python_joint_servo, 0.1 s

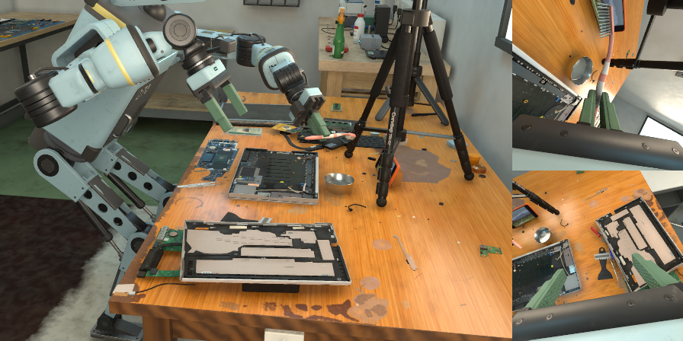R joints 71 88 -11 114 -97 85 -152, 494 -493 256, 57 -4 -82, -7 -100 0, 110. L joints 121 -6 -94 59 64 -34 125, 681 -204 132, 56 -61 -57, 42 -39 82, 9. Torso joints 306. Base. Camera 713 -1546 597, -14 91 -40, 99 17 3
right.servo_j([1.242, 1.527, -0.190, 1.986, -1.701, 1.478, -2.658])
right.gripper.move(0.110)
left.servo_j([2.114, -0.109, -1.637, 1.022, 1.117, -0.602, 2.173])
left.gripper.move(0.009)
torso.move(0.306)
base.move(0.000, 0.000, 0.000)

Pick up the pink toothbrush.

right.servo_j([1.233, 1.550, -0.189, 1.995, -1.686, 1.460, -2.652])
left.servo_j([2.116, -0.100, -1.638, 1.044, 1.090, -0.600, 2.201])
left.gripper.move(0.000)
base.move(0.040, -0.010, -0.054)
